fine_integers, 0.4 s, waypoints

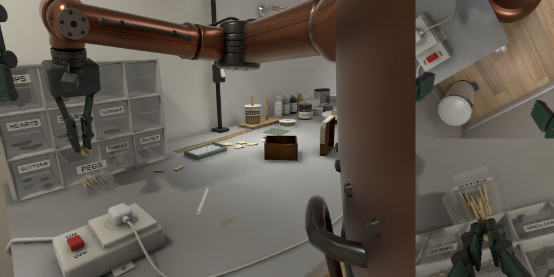R 656 -466 121, 19 -20 -96, 71 70 -1, 10. L 507 -61 253, 0 0 -100, 0 100 0, 138. Camera 281 95 275, 14 -95 -26, -99 -13 -7
65616,-46635,12129,11083,26626,-1617,1025,50703,-6144,25325,17,-31405,-7,13800

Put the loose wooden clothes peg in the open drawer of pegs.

66129,-47236,6183,11026,26605,-1525,32,50688,-6155,25331,16,-31407,-5,13800
